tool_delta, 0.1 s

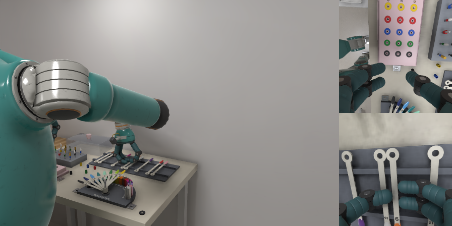R -157 459 1024, 17 98 -10, -89 19 42, 7, tips 0 -12 129, 12 11 131, -12 11 131. L -439 331 915, -1 100 1, 42 0 91, 29, tips 0 24 146, 12 -22 147, -12 -22 147. Base. Camera 474, 0 23 97, 100 -1 0

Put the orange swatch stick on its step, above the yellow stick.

R500500500500500500493t500505500i500495500m500495500 Lt500501499i500500500m500500500
